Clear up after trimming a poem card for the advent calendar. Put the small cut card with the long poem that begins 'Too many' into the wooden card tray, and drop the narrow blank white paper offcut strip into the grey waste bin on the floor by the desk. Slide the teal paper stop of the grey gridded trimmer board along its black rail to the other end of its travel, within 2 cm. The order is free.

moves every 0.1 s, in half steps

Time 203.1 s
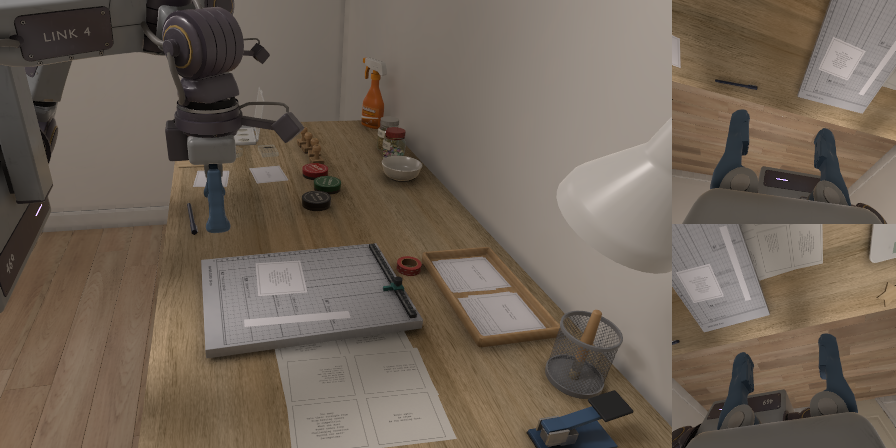C529 R469571381500600500525500403072e417521356 L451572470500600500525500403072e393522475

L500500500500500500460
L502506497496500499460
L509516492491500498460
L518534481481500495460e507514559
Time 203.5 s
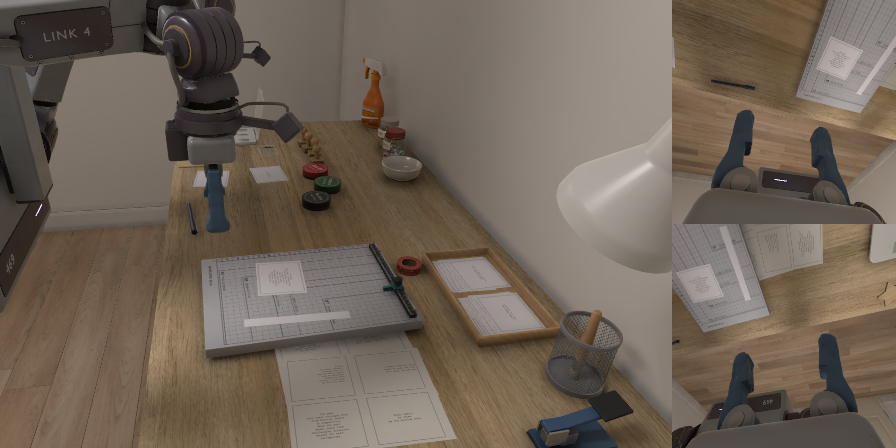C529 R469571381500600500525500403072e417521356 L452573470501600497525497403059e393523476

L528550471472500493460e516530586
L535564462462500490463
L539570457456500488500
L543572455453500485500
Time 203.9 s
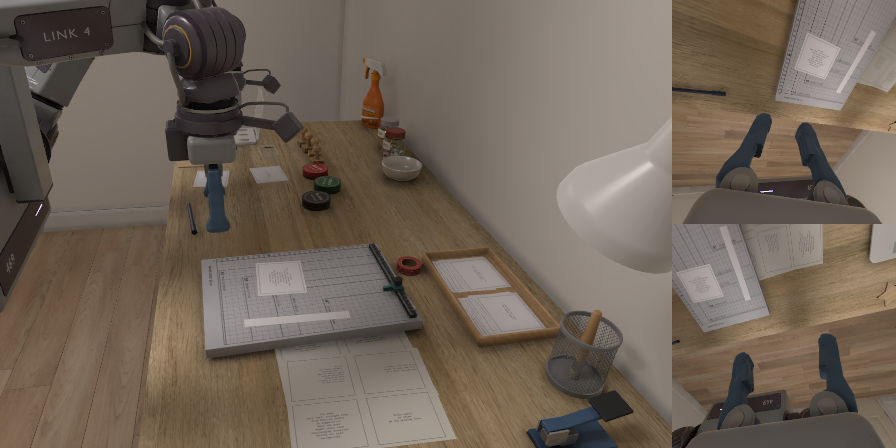C529 R469570381500600500525500403072e417520356 L458584463505597477524476406024e397529491

L543572455453498485500
L543574455452498487500
L543574455450498486500
L543574455450498486500
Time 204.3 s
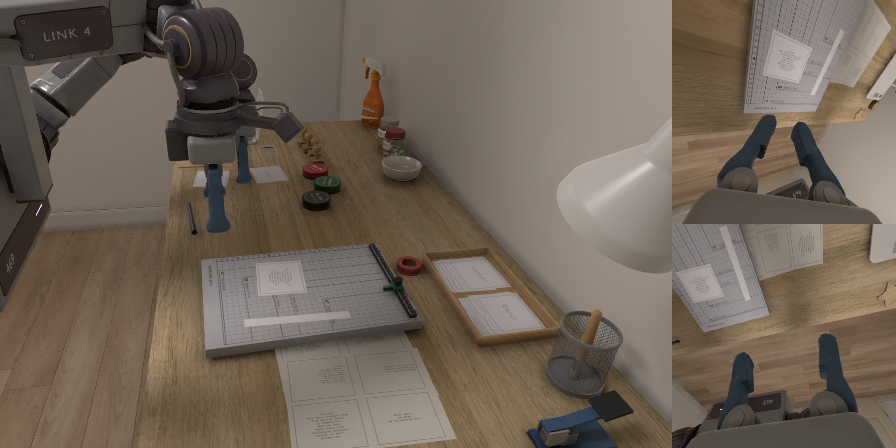C529 R469570381500600500525500403072e417520356 L465597456512587452522450416018e402543505

L543574455450498486500
L543574455452498487500
L543574455452500487500
L542574457453500485500
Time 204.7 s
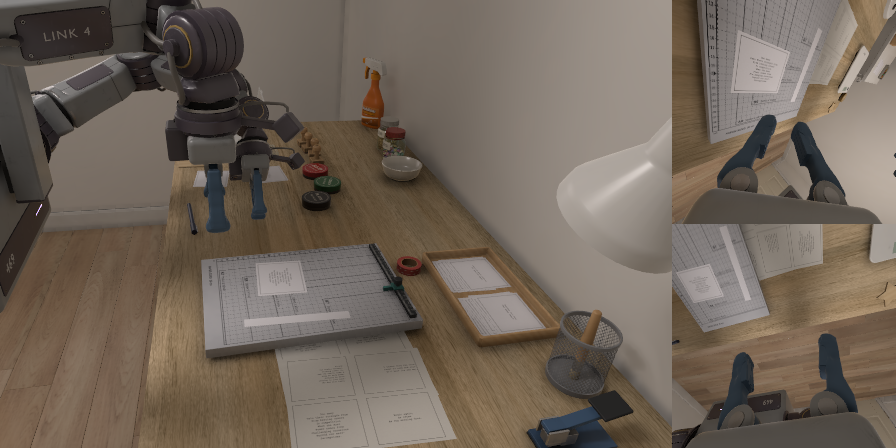C529 R469570381500600500525500403072e417520356 L472609448517570430518428433018e407558512

L542576460453498485500
L541574461453498485500
L538570461454498487500
L533560468462498490500
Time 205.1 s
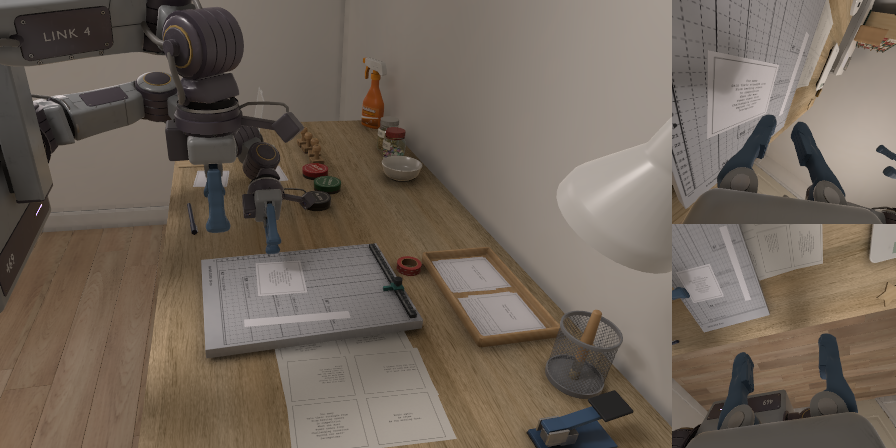C529 R469571381500600500525500403072e417520356 L479621441522548415512412454018e412575513

L526546474471498492500
L515530484481498495500
L509516492
hold
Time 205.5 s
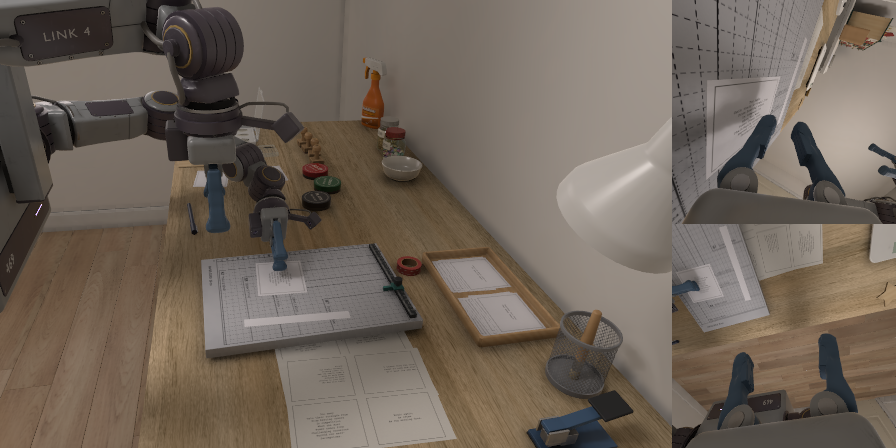C529 R469571381500600500525500403072e417520356 L482626438524538411510407463018e414584511

L501502498498500499500
hold
hold
hold
L500504500
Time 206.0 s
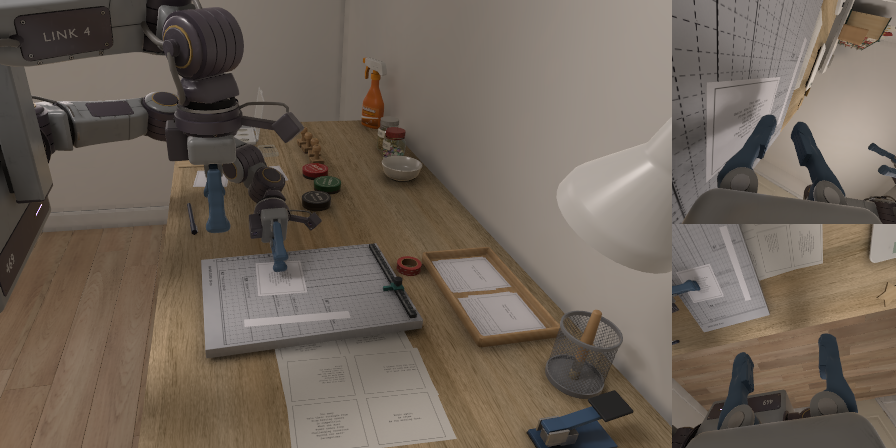C529 R469571381500600500525500403072e417520356 L482626438524537410510407464018e414585511

L500508500
L500510500
L500512500
L500512500
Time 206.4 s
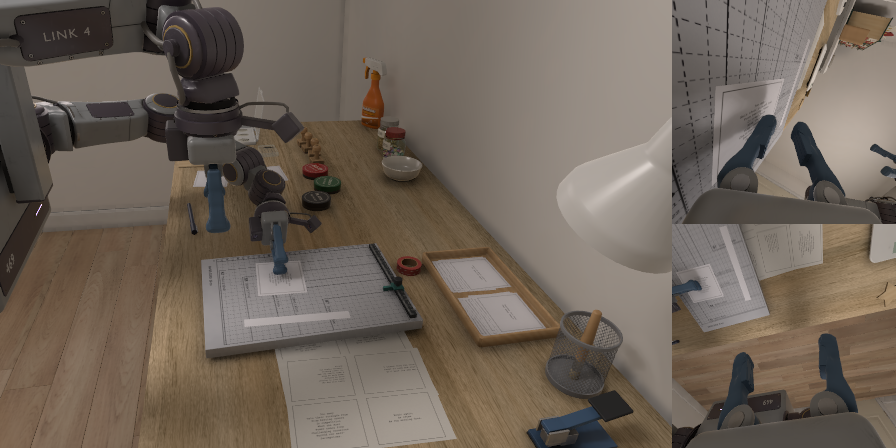C529 R469571381500600500525500403072e417520356 L482628438524538410510407464018e414585511

L500512500
L500512500
L500512500
L500512500
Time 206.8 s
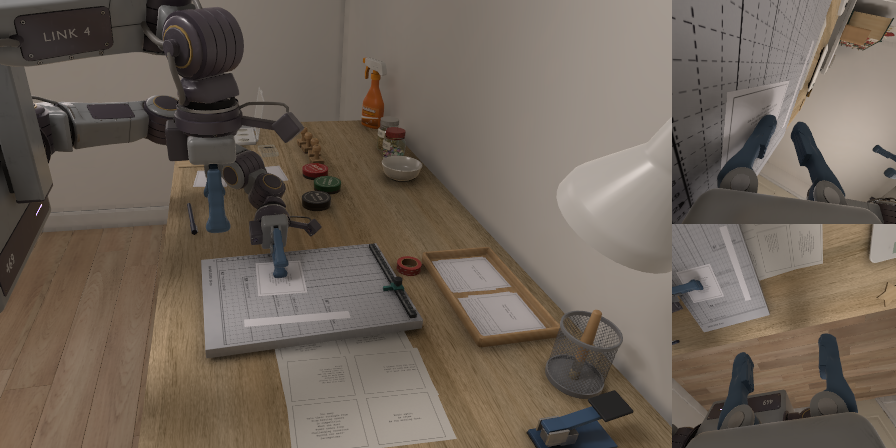C529 R469570381500600500525500403072e417520356 L482630438524537410510407464017e414586510

L500512500
L500500500
hold
hold
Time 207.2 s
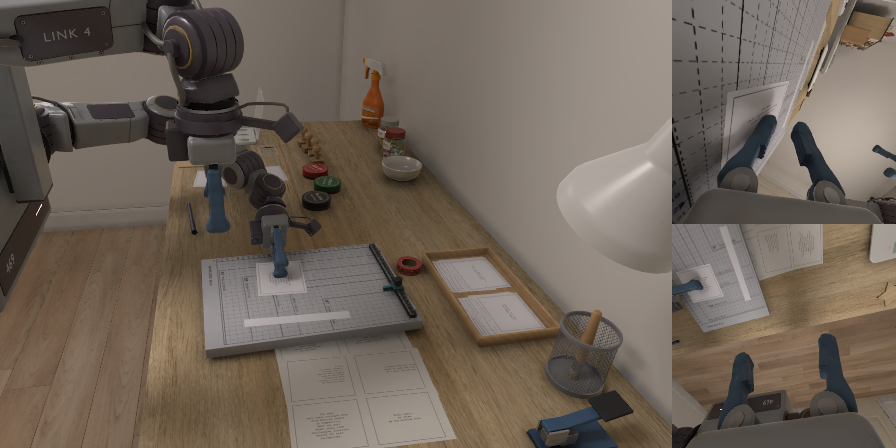C529 R469571381500600500525500403072e417521356 L482630438524537410510407464018e414586510

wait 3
L500502500
L499504502
L498504506
L496504512
L493504525
L489504540
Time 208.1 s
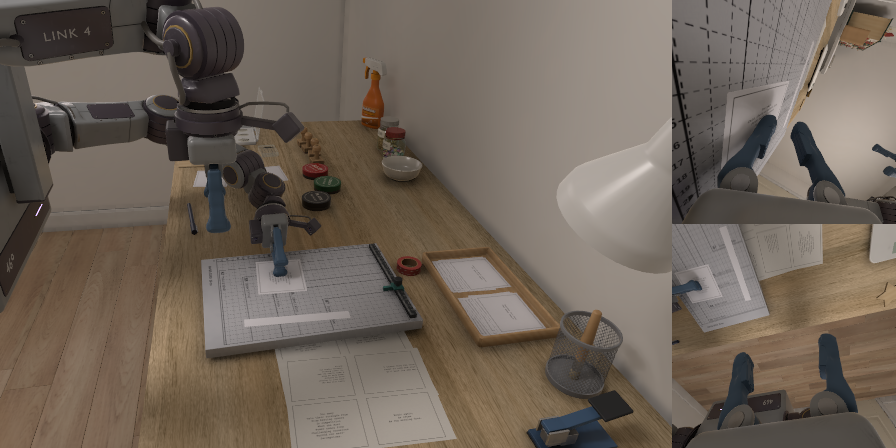C529 R469570381500600500525500403072e417520356 L482630440524537410510407464017e413586511

L485504552
L484504559
L484504556
L486504550
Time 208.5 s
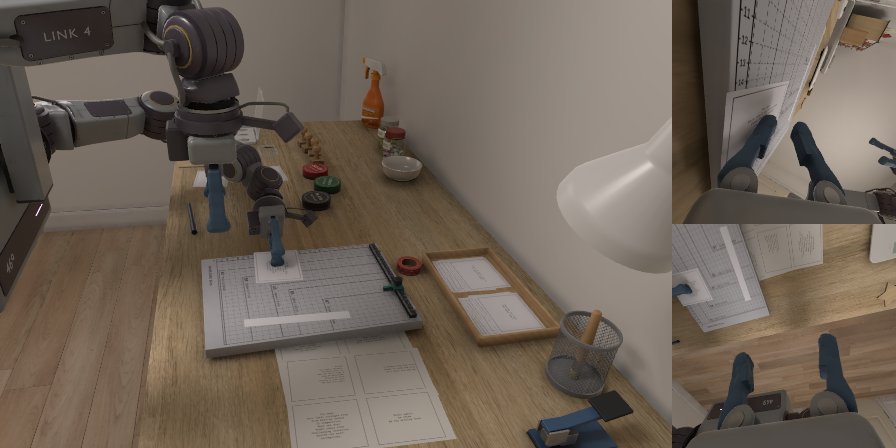C529 R469570381500600500525500403072e417520356 L479630449524537410510407464017e409585515

L489504537
L493502525
L494494513
L494486513
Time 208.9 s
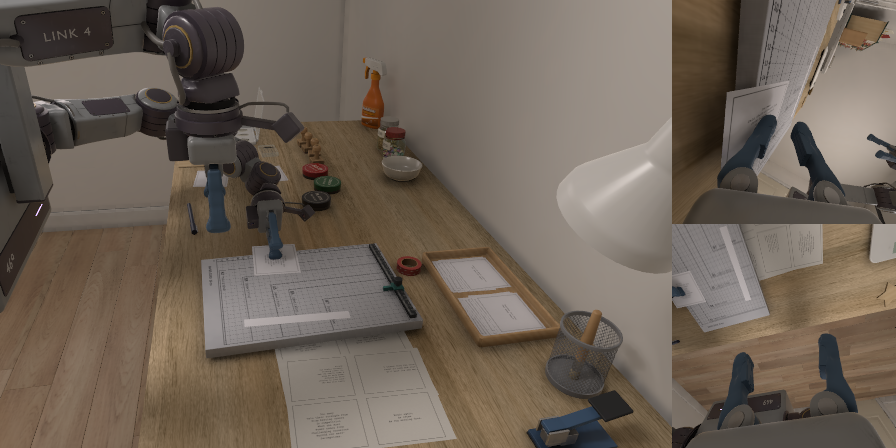C529 R469571381500600500525500403072e417521356 L478630454524537410510407464018e407585517

L488486544
L480490576
L481496572
hold
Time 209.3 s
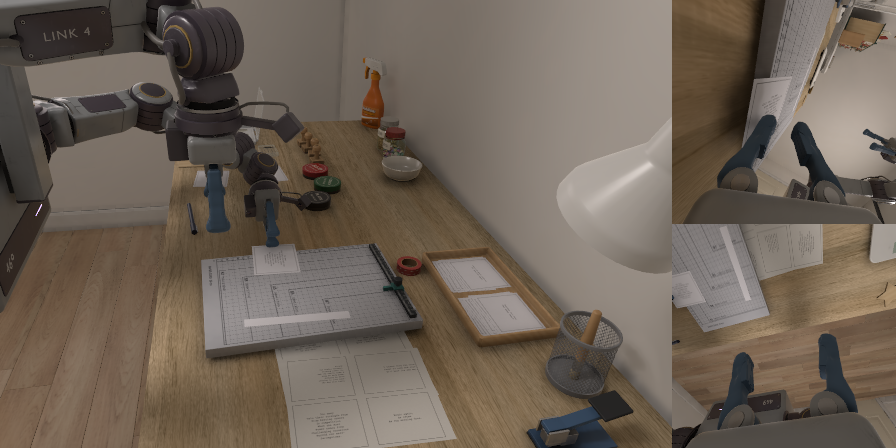C529 R469571381500600500525500403072e417521356 L475628463524538411510407464018e403583521

hold
hold
hold
hold
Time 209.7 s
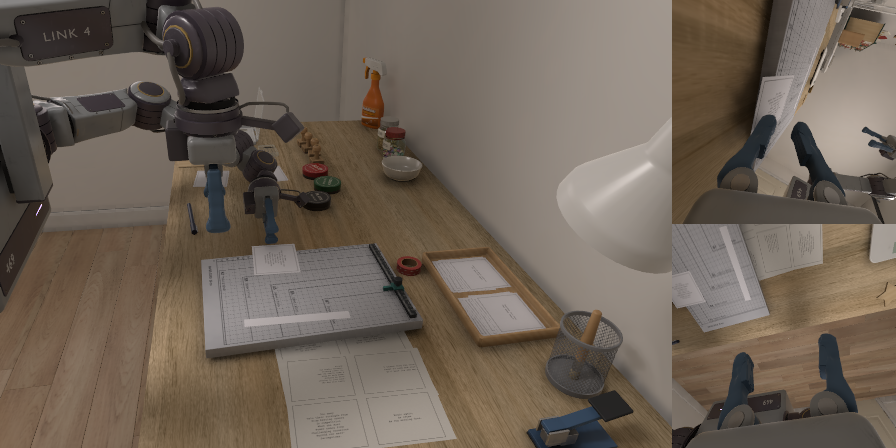C529 R469570381500600500525500403072e417520356 L475628465524538410510407464018e402583521

L496500518
L494504531
L493520535
L494538526
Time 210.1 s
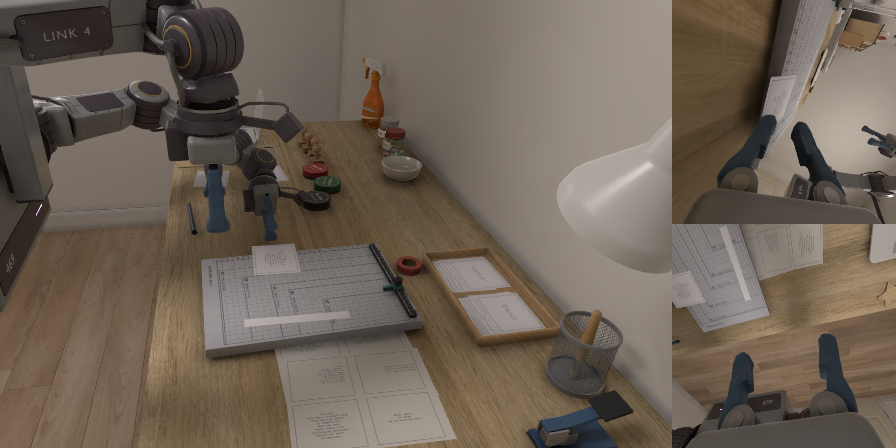C529 R469571381500600500525500403072e417520356 L474629469524538410510407464018e401583522

L499540502
L504530482
L507514472
L508506471
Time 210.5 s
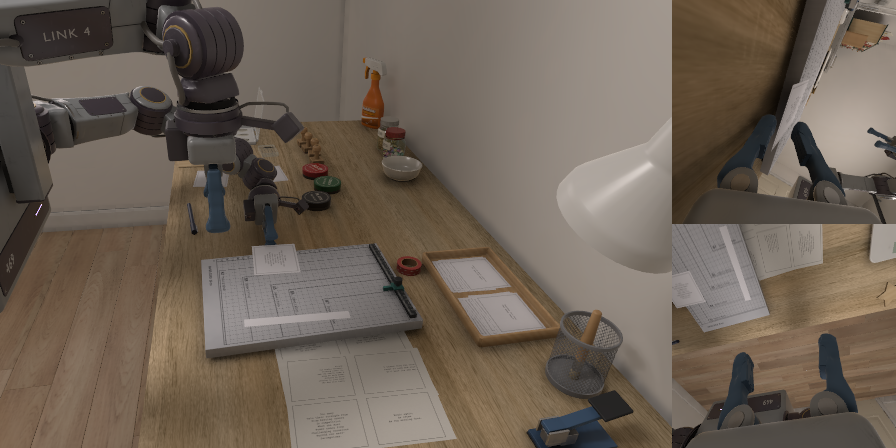C529 R469570381500600500525500403072e417520356 L474634467524537410510407464018e403585521

L506502479
hold
hold
L500500500500500500482
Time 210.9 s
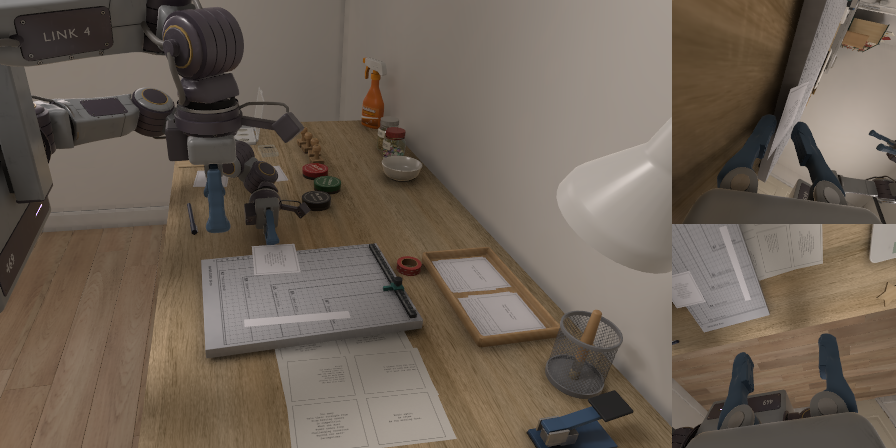C529 R469571381500600500525500403072e417520356 L475634465524538410510407464018e404586520

hold
hold
hold
hold
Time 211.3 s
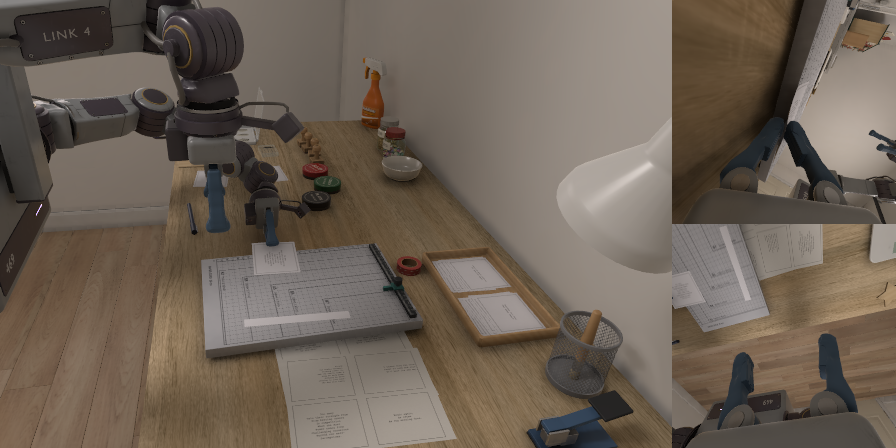C529 R469571381500600500525500403072e417520356 L475634465524538410510407464001e404586520

hold
hold
hold
L500498500
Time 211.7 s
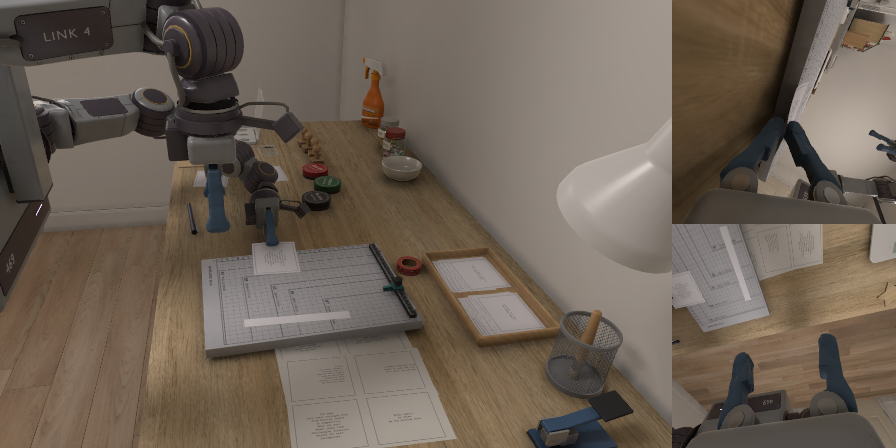C529 R469571381500600500525500403072e417520356 L475634465524538410510407464001e404586520

L500486500
L500470500
L503446505
L508428512
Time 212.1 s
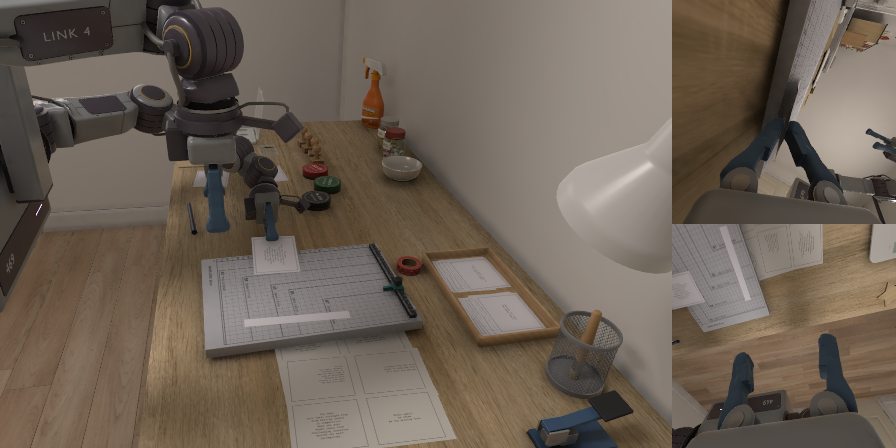C529 R469571381500600500525500403072e417520356 L475630465524538410510407464001e403584521

L518416522500494500500
L525420530500488500500
L528438532502478501500
L526458531503468502500
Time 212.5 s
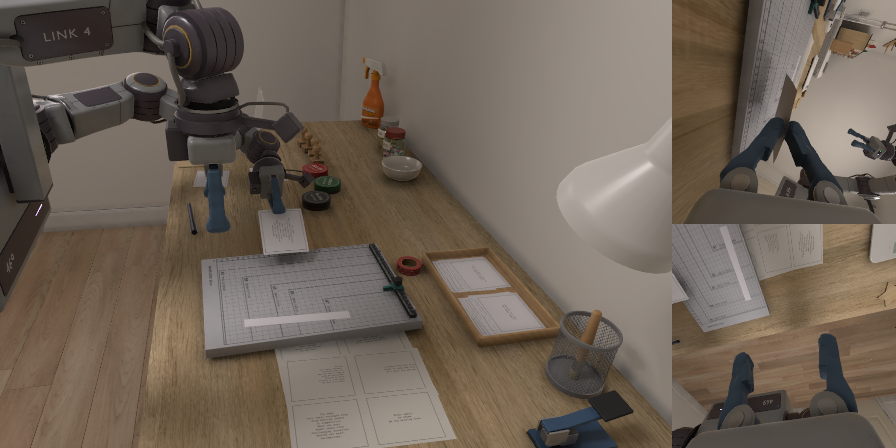C529 R469571381500600500525500403072e417520356 L479617470529538412512407464001e401578522

L526474531503460502500e468496521
Re500500500 L528480532503456502500
L530486536504456501500
L531486538504456501500
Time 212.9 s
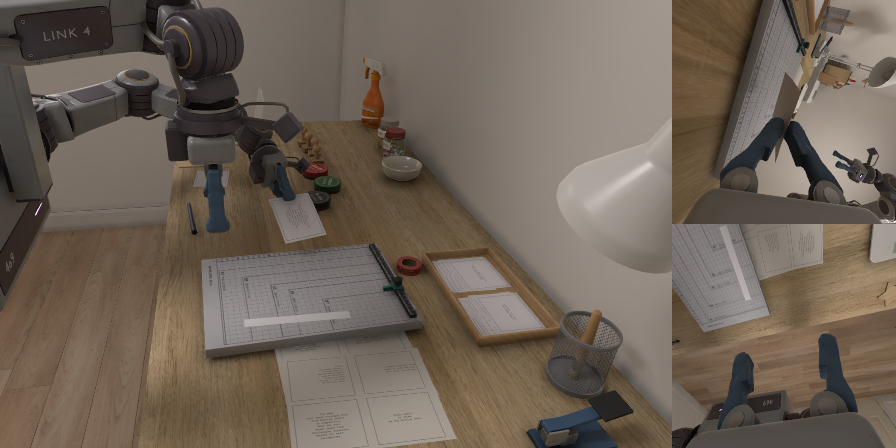C529 R469571381500600500525500403072e417520355 L483613475548540422522409466001e396577525

L530486539504456501500
L530488539503456502500
L527490537503460502500
L527490534503462502500
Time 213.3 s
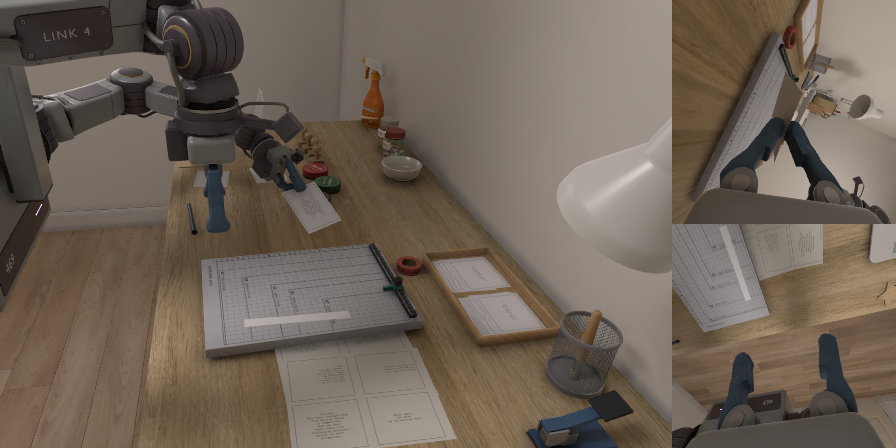C529 R469571381500600500525500403072e417520356 L489611481565543438531410471001e393576527

L520490526502470501500
L515494520502478501500
hold
L503498505
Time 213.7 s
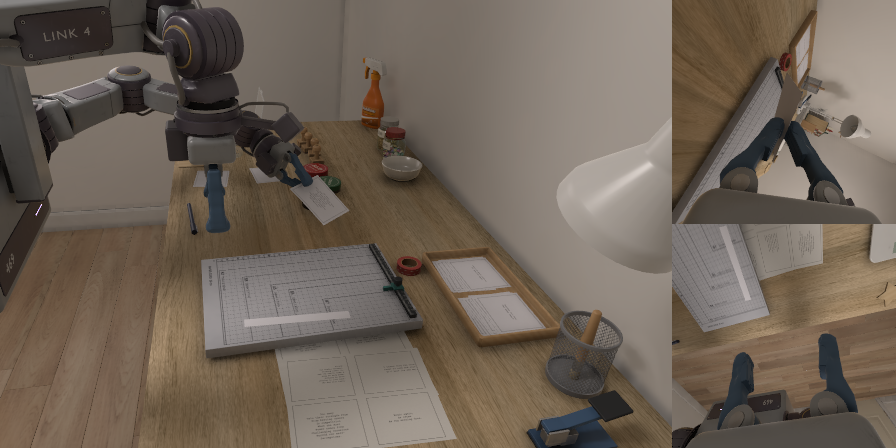C529 R469571381500600500525500403072e417520356 L491610485573544448536410475001e392576527

hold
L500500500500498500500
L500500500
hold
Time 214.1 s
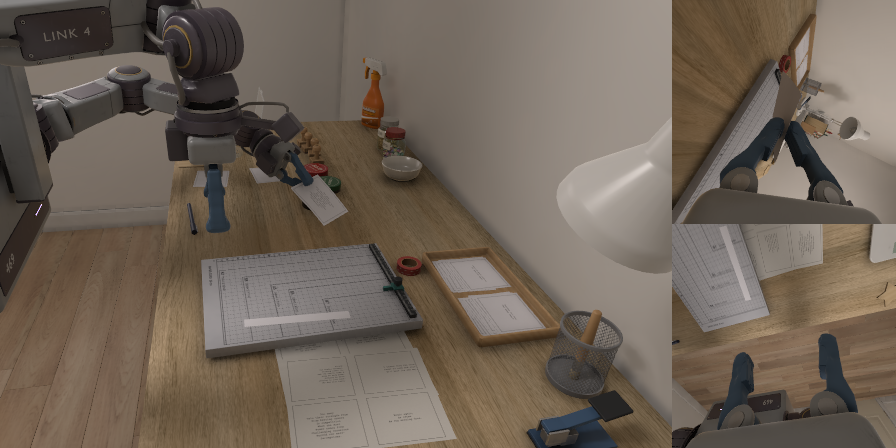C529 R469571381500600500525500403072e417520356 L491610485574544449536410475001e392576527

hold
hold
hold
B502501497
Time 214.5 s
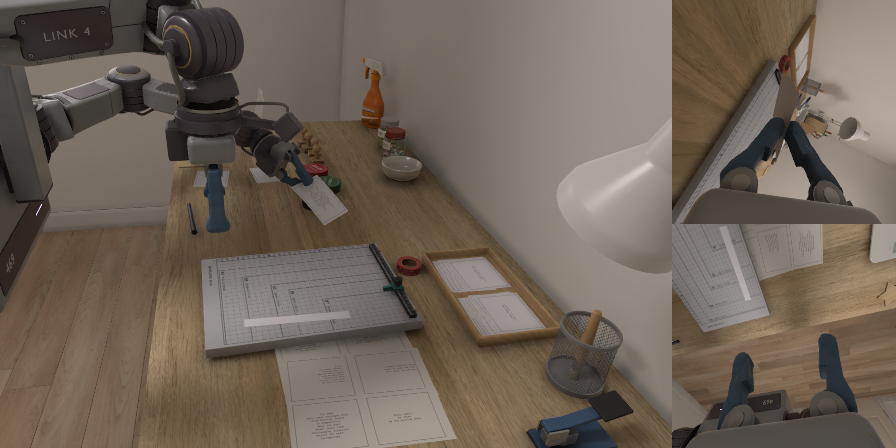C529 R469571381500600500525500403072e417520356 L491610485574544449536410475001e392576527

B508505488
B517510475
B527515463
B535519452
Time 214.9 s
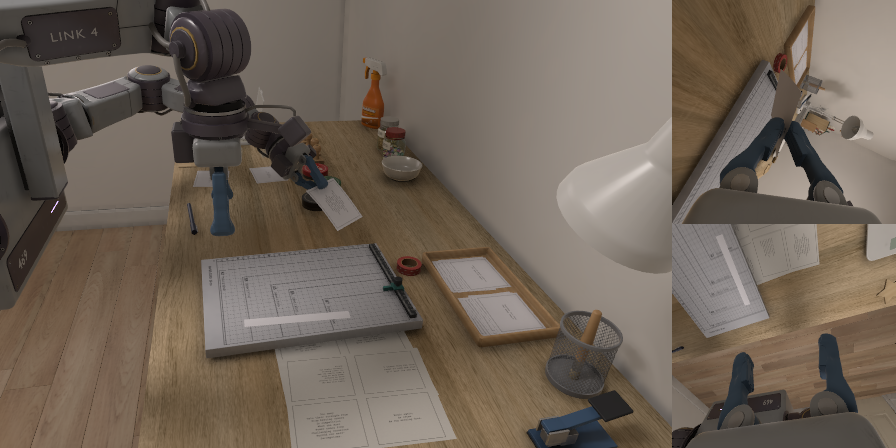C529 R472571379500600500518500402072e419520358 L502610482570544444534410473001e406576531

B542522442
B547524434
B551526429
B553527426
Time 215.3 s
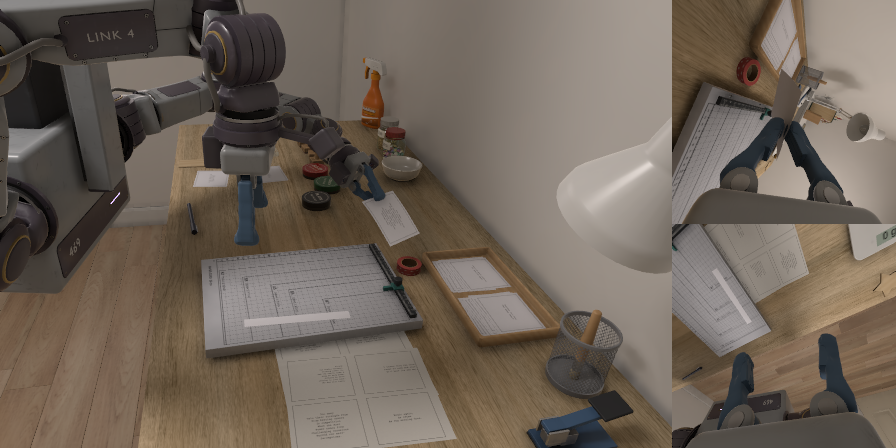C529 R482571374500600500499500400072e425521363 L531610469558544431528410467001e446576536

B554527426
B553526428
B549525431
B544523437
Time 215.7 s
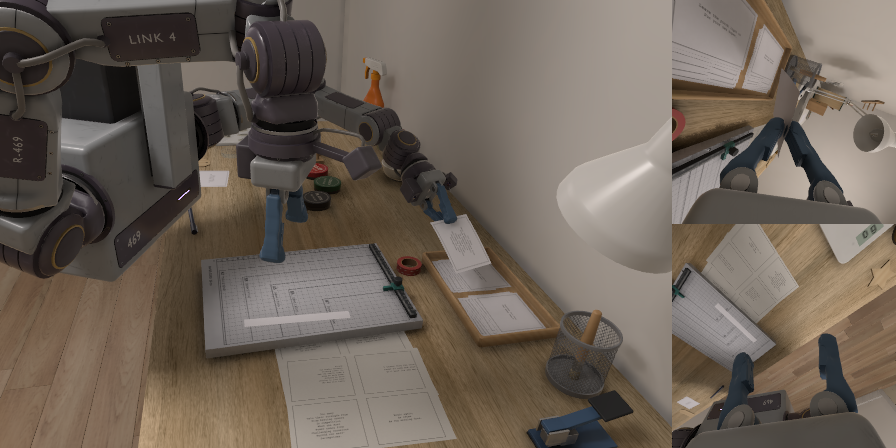C529 R491570366500600500477500403072e433521368 L560610448541544420520410461001e492576532

B538520446
B531516457
B523512468
B514508480
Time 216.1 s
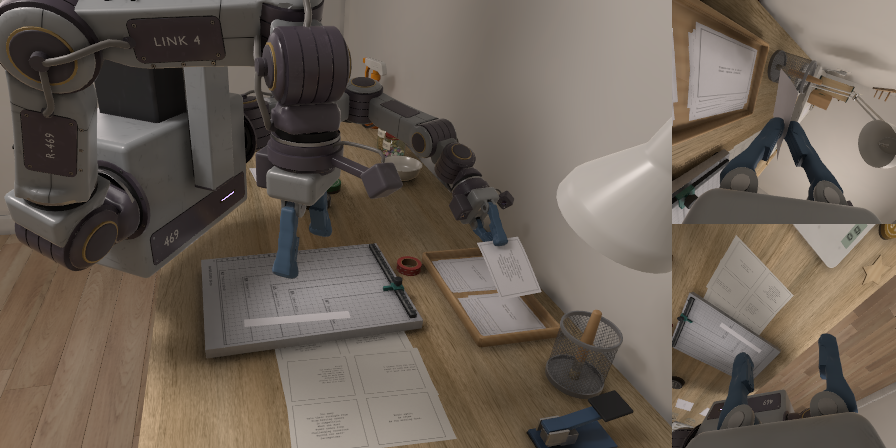C529 R496570360500600500463500407072e439520370 L576610432530544415515410459001e519575524

hold
hold
hold
hold
